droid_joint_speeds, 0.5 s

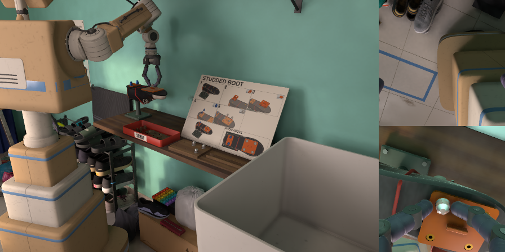R joints 119 21 -131 73 -68 33 -121, 486 -297 942, 0 0 -100, -18 -98 0, 19, tips 0 -18 146, 0 18 147. L joints 3 17 -36 120 35 -115 94, 272 218 727, 0 0 -100, 0 -100 0, 126, tips 0 75 146, 0 -74 147. Torso joints 462. Base. Camera -911 -860 1269, 91 24 -35, 25 -97 0

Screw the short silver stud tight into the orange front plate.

[-0.01, 0.01, 0.02, -0.01, -0.02, 0.00, -0.10, 0.93, 0.000, 0.012, 0.000, 0.000, -0.009, 0.000, 0.00, 0.00, 0.00, 0.00, 0.00, 0.00, 0.00, 0.00, 0.000, 0.000, 0.000, 0.000, 0.000, 0.000, 0.000, 0.000, 0.000, 0.000]
